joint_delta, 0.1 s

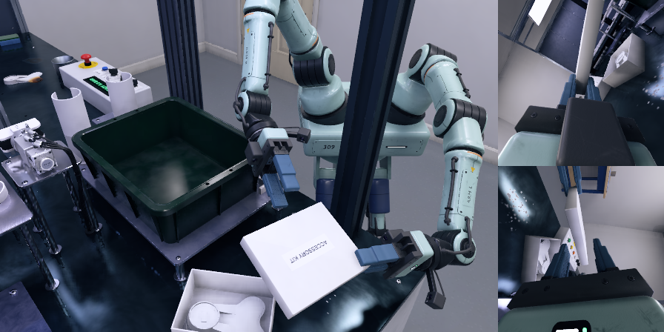R joints 20 13 -2 116 -60 -38 99, 493 -295 211, 92 26 -30, 22 31 92, 46. L joints -13 80 -7 41 -72 -67 -28, 593 -167 141, 33 -92 22, -21 -29 -93, 21. Torso joints 292. Camera 1037 -353 679, -80 -1 -60, -1 100 -1

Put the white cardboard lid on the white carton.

R496510502489507504496500 L494508505485506506507496
